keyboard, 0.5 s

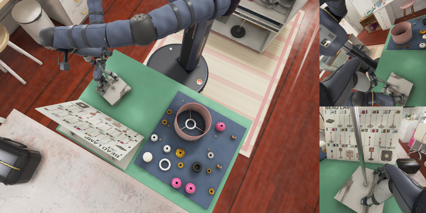R -270 1039 447, 44 81 -38, -64 -1 -77, 55, tips 20 -1 125, 17 96 126, 6 43 73, -10 41 64, -21 39 58. L -253 777 436, 1 100 0, -96 1 -29, 0, tips 16 -37 124, 16 -55 126, 7 -45 63, -11 -42 56, -22 -42 51. Base. Camera 1081, 0 95 30, 100 0 0

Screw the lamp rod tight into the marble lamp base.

L> q18 j1 z5 thumb -1 20 6 index -3 -23 7
